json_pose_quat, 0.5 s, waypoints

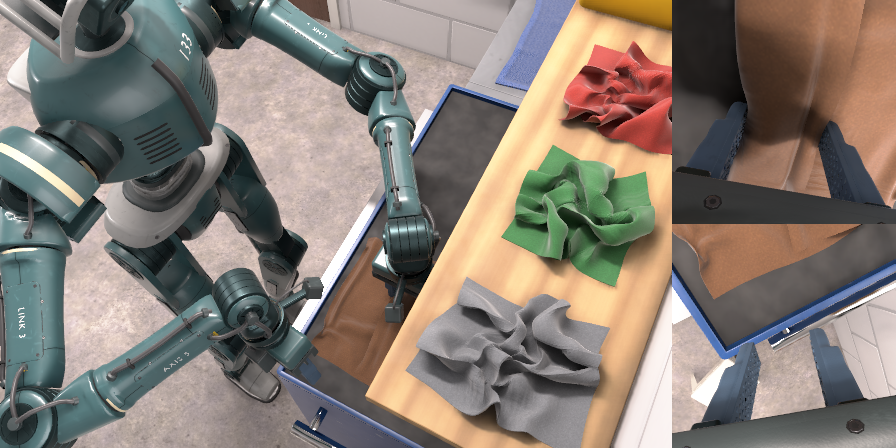R 443 -220 470, 26 -1 -96, 95 -18 26, 40. L 526 -19 405, 0 0 -100, -100 3 0, 56. Base. Camera 736 -403 1417, -34 39 -86, 86 49 -12
{"right": {"position": [0.443, -0.220, 0.470], "rotation": [0.090, 0.761, 0.635, 0.099], "gripper": 0.040}, "left": {"position": [0.526, -0.019, 0.405], "rotation": [0.001, -0.697, 0.717, 0.002], "gripper": 0.056}, "base": [0.000, 0.000, 0.000]}

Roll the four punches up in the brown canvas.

{"right": {"position": [0.444, -0.220, 0.470]}, "left": {"position": [0.539, -0.019, 0.404], "rotation": [0.001, -0.694, 0.720, 0.002], "gripper": 0.046}}
